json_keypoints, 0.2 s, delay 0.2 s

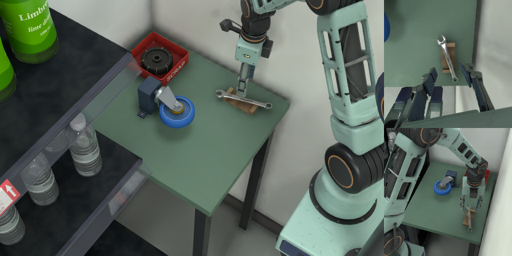R 405 -222 106, 0 0 -100, 24 -97 0, 60. Camera 5 673 1287, 30 -47 -83, -83 -56 2
{"arm": {"points": [404.7, -222.3, 225.5, 395.3, -182.9, 105.7, 414.2, -260.4, 105.3]}}

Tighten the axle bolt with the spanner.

{"arm": {"points": [404.6, -223.8, 192.7, 392.5, -185.8, 72.7, 415.3, -262.3, 72.8]}}
